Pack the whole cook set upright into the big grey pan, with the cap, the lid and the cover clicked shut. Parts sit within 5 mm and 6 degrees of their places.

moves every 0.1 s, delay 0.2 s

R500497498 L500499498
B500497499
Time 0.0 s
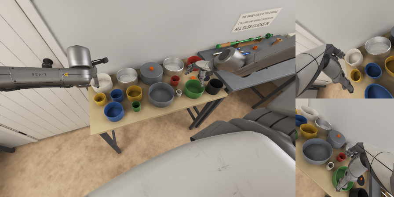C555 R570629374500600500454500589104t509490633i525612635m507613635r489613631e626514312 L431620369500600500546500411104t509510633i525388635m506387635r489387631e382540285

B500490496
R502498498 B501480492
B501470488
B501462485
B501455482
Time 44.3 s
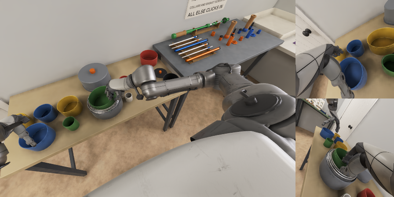C555 R458629341467594502406467505002t517539633i524559636m506556634r488559631e586592341 L372630298500600500573500431104t507523626i525375627m506374627r489374623e349554204

Rt499495500i500506500m500506500r500506500
Rt499494501i500507500m500507501r500506500
Ri501505500m500506501
Rt500499501
R501493499i501500500m501502501
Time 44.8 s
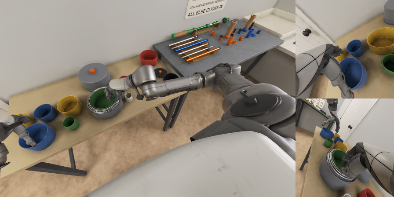C555 R458629340467594502406467505012t516535634i524565636m506562634r488565631e586592341 L371630298500600500573500431104t507523626i525375627m506374627r489374623e349554204

R501485500
R505482509500501500500t500501500
R511485522
R517491534499504499500
R520496543498508497500
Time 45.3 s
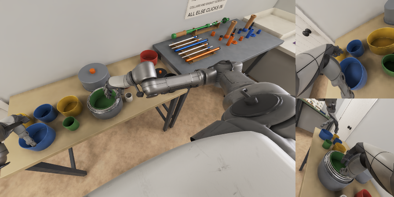C555 R458624342467594503406467506016t516534635i525566636m507566636r488566631e587588343 L372630298500600500573500431104t507523626i525375627m506374627r489374623e350554204

R521499547498511496500
R521499547498513496500
R521500547498514495500
R521501547498514495500
R521501547498514495500
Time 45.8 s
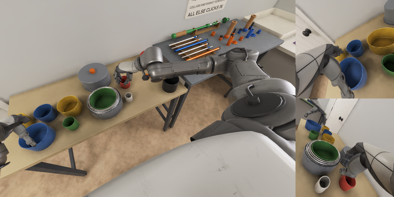C555 R469622365472596504407472522015t516535635i525566636m507566636r488566631e594576345 L371630298500600500573500431104t507523626i525375627m506374627r489374623e349554204

R521501547498514495500e498488505
R521502547498515495500e495489506
R521502546498515495500e493493506
R521503546498514494500
R520503547498514494500
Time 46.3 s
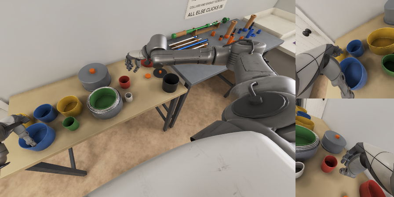C555 R481623392483598504414483548015t516535635i525566636m507566636r488566631e594569347 L371630297500600500573500431104t507523626i525375627m506374627r489374623e349554204

R520504547498514495500
R520504546498514495500
R521505546499513495500
R521506546499512495500
R519506543499510496500
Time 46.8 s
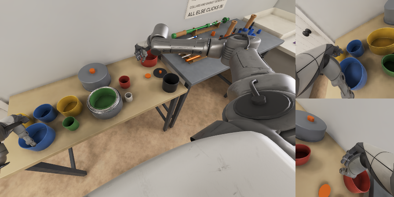C555 R493625418493600502429494570015t516535635i525566636m507566636r488566631e588567350 L372630297500600500573500431104t507523626i525375627m506374627r489374623e349553204

R516506536500507497500
R512506527501504498500
R508506519
R505504510
hold
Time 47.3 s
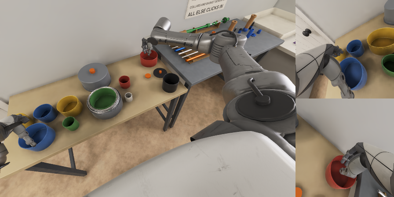C555 R503629440499600500441500580015t516535635i525566636m507566636r488566631e578567354 L372630297500600500573500431104t507523626i525375627m506374627r489374623e349553203

hold
hold
hold
Ri500501500
Rt498488502i501517501m500508501r500503500
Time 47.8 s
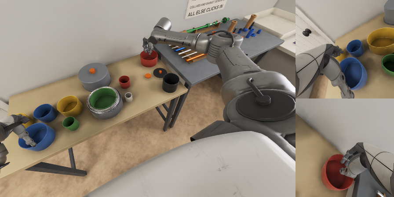C555 R504630443500600500441499580015t516535635i525566636m507566636r488566631e576567355 L372630297500600500573500431104t507523626i525375627m506374627r489374623e349553203

Rt494462500i501544495m500532499r500514501
Rt492443491i500562484m500558489r500547496
Rt493444482i498552479m500559481r500560486
Rt496462481i498529484m500543479r500558476
Rt498481487i499515489
Rm500509492
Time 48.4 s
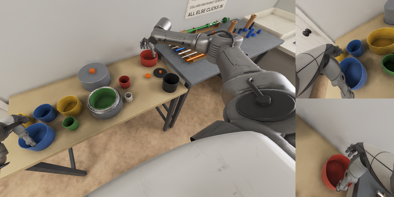C555 R504630442500600500441499580104t508481629i526627623m507621627r488610628e576567355 L372630297500600500573500431104t507523626i525375627m506374627r489374623e349553203

hold
Rt500497496
Rt500503503i500499501m499500501r500499501
R500504499t501509509i500495505m499496505r500495505 L501504499
R500510499i500492508m500492508r500492508 L500510499
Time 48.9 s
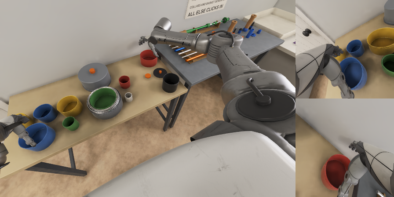C555 R504630442500600500441499580104t506461616i525642612m507642612r488643609e576567355 L372630297500600500573500431104t507523626i525375627m506374627r489374623e349553203

R500515499499500500500i500494505m500490509r500490509 L500515499
R499516499i500494505m500495505r500495505 L501517500
R499513498t500497498i500495504m500496504r500496503 L500514499
R500508498t500502500i500492507m500494506r500494505 L500509499
R501504498t500498498i500497502m500497502r500498502 L501504499
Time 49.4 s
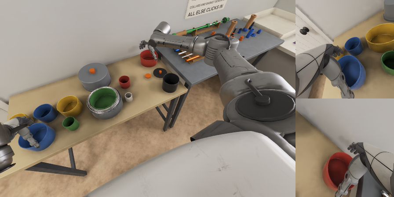C555 R504636442500600499441500580104t507474627i524634620m506633622r488633618e574570354 L372636297500600500573500431104t507523626i525375627m506374627r489374623e350558204

R501501499t500498499i501500500m500500499r500500499
Ri500502498r500502498
Ri500499501m500499501r500498501 Lt500499500i500501501m500501501
Rt500504501i500495504m500494505r500494505 Lt501496501i500504503m500504503r500504503
Rt501508502i500492506m500491507r500491507 Lt501492504i500508505m500508505r500507505
